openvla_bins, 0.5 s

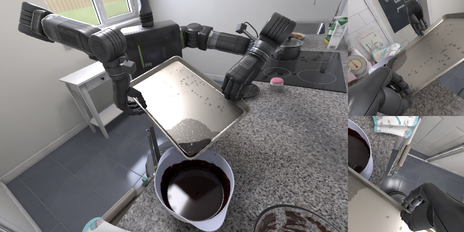R -104 -31 590, 58 30 76, -55 83 9, 0, tips 16 44 122, 20 61 125, 5 56 125, -13 55 122, -28 57 109. L 189 -77 592, -7 67 74, 78 -43 46, 3, tips 15 -37 123, 20 -55 124, 4 -56 124, -13 -55 121, -28 -57 109. Camera 543, -13 -79 -61

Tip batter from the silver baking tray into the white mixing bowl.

167 124 134 111 122 121 0 128 128 128 128 128 128 128 128 128 128 128 128 128 128 128 165 116 145 112 121 121 0 128 128 128 128 128 128 128 128 128 128 128 128 128 128 128
